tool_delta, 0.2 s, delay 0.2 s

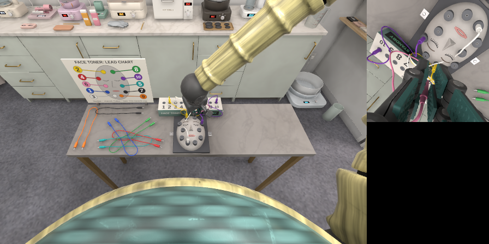R 51 569 495, 7 91 41, -91 23 -35, 11. Base. Camera 808, 0 80 60, 100 0 0

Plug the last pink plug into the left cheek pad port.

R505554536482505517495
